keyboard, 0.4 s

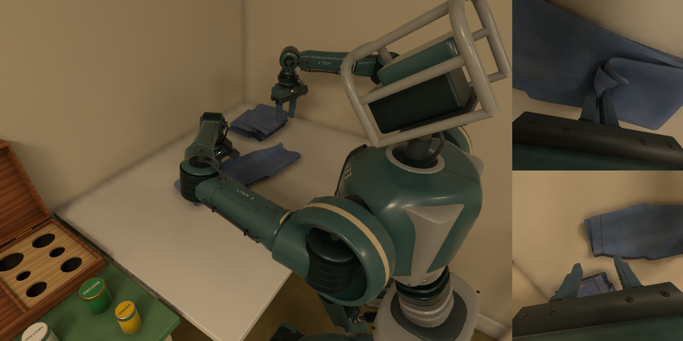R 107 526 1023, -1 100 0, -72 -1 -69, 55. L -133 653 864, -4 99 16, -77 7 -63, 8. Base. Camera 1465, 0 60 80, 100 -1 0

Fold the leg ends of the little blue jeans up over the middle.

L> d7 r4 w6 x3
